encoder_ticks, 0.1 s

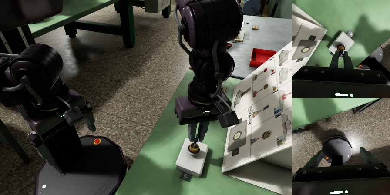R joints -12 -9 -11 120 -30 -113 38, 362 -101 119, 0 0 -100, 0 -100 0, 110. L joints 86 11 -113 55 -68 10 94, 590 108 103, 0 0 -100, -68 -73 0, 14. Torso joints 794. Base. Camera 696 -209 490, -50 59 -63, 79 62 -4
1917,1941,1920,3412,1702,762,2476,110,3031,2175,763,2676,1271,2161,3117,14,794,0,0,2048

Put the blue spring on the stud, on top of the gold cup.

1917,1941,1921,3412,1702,762,2476,110,3017,2167,759,2658,1282,2159,3110,10,794,0,0,2048
